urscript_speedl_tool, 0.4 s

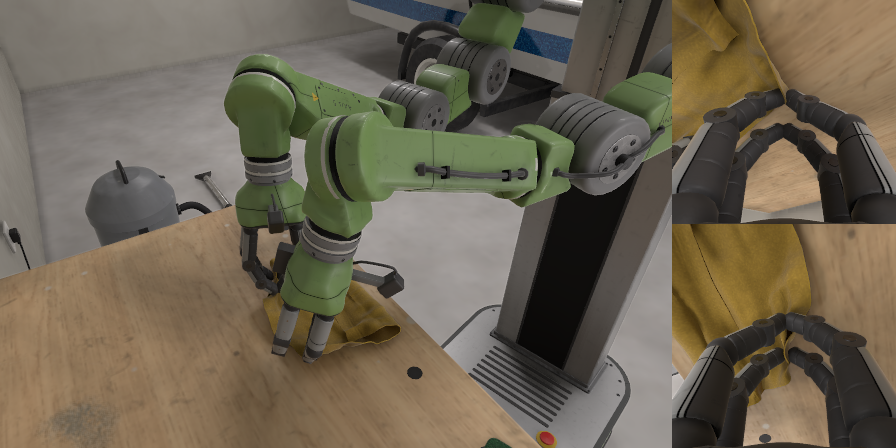R -95 449 507, -1 98 -17, -97 -5 -22, 0, tips 18 -3 147, 18 7 147, -18 10 148, -18 -6 148. L -58 446 384, -28 96 -4, -11 -7 -99, 0, tips 18 7 147, 18 -6 147, -18 -5 148, -18 5 148. Camera 1364, -1 58 82, 100 3 0

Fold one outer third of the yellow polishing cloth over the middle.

speedl(in_tool([-0.009, -0.041, -0.010, 0.01, 0.03, -1.01]), a=5) # right
rq_move(255) # right
set_thumb([0.000, 0.000, 0.000]) # right
set_index([0.000, 0.000, 0.000]) # right
set_middle([0.000, 0.000, 0.000]) # right
set_ring([0.000, 0.000, 0.000]) # right
speedl(in_tool([0.027, -0.047, -0.051, 0.17, 0.02, 0.92]), a=5) # left
rq_move(255) # left
set_thumb([0.000, 0.000, 0.000]) # left
set_index([0.000, 0.005, -0.004]) # left
set_middle([0.000, 0.006, -0.002]) # left
set_ring([0.000, -0.004, -0.004]) # left
